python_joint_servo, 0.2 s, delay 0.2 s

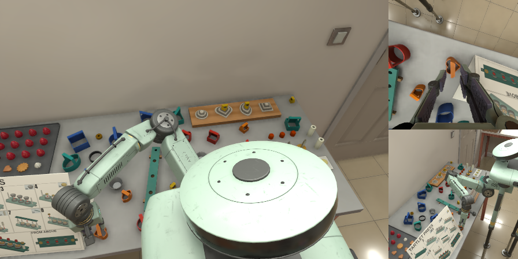R joints -16 108 -75 121 108 -97 124, 318 391 85, 11 3 -99, -25 97 0, 30. Torso joints 618. Base. Camera -55 132 969, 64 -13 -76, -18 -98 1
arm.servo_j([-0.278, 1.887, -1.311, 2.104, 1.882, -1.687, 2.173])
arm.gripper.move(0.030)
torso.move(0.618)
base.move(0.000, 0.000, 0.000)

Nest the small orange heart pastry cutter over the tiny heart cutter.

arm.servo_j([-0.278, 1.883, -1.315, 2.109, 1.877, -1.684, 2.170])
